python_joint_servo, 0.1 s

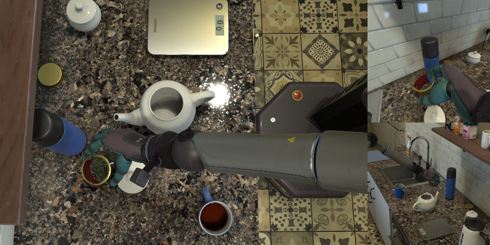R joints 10 54 -33 84 -19 -5 105, 656 -389 175, 68 -2 -74, 0 -100 2, 68, tips 18 11 127, 25 93 127, 1 94 131, -13 107 122, -28 104 102. Torso joints 822. Camera 568 -226 1022, -12 -13 -98, -71 70 -1
arm.servo_j([0.181, 0.944, -0.570, 1.467, -0.324, -0.083, 1.840])
arm.gripper.move(0.068)
arm.move_thumb(0.018, 0.011, 0.127)
arm.move_index(0.025, 0.093, 0.127)
arm.move_middle(0.001, 0.094, 0.131)
arm.move_ring(-0.013, 0.107, 0.122)
arm.move_little(-0.028, 0.104, 0.102)
torso.move(0.822)

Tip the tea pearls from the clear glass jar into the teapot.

arm.servo_j([0.362, 0.717, -0.357, 1.567, -0.515, 0.103, 1.642])
arm.gripper.move(0.053)
arm.move_thumb(0.020, 0.044, 0.123)
arm.move_index(0.025, 0.077, 0.128)
arm.move_middle(0.001, 0.082, 0.130)
